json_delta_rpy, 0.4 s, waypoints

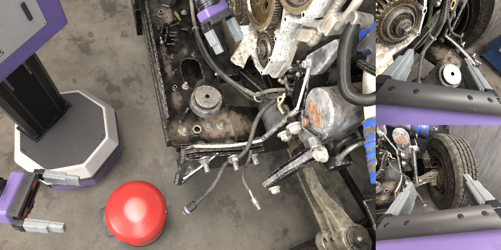R 513 -240 980, 88 47 -7, 47 -84 27, 94. L 563 399 896, 81 -29 -52, -21 -96 21, 94. Camera 744 -226 1632, -17 39 -91, 84 54 8

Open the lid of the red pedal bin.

{"right": {"position": {"x": -0.2, "y": 0.0, "z": 0.4}}, "left": {"position": {"x": -62.7, "y": 75.3, "z": -64.5}, "rotation": {"roll": 14.5, "pitch": 18.2, "yaw": 34.5}}}
